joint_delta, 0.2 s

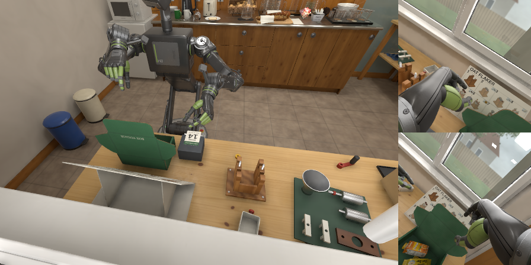R joints 84 6 -43 82 30 -87 34, 623 15 392, 40 11 -91, 88 25 41, 36, tips 15 12 124, 15 82 125, 6 43 74, -10 40 66, -21 39 59. L joints 59 45 -34 87 46 -51 90, 693 280 305, 59 -68 -43, -76 -65 -1, 11, tips 15 -28 125, 15 -65 126, 6 -43 75, -10 -41 66, -22 -39 59. Torso joints 347. Base. Camera 1180 422 756, -69 -14 -71, -18 98 -2

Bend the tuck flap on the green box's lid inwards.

R500499500499500501500501t500500500m500500500r500500500l500500499 L500499500499501501499499t500500500i500500500m500500500r500500500l500500500
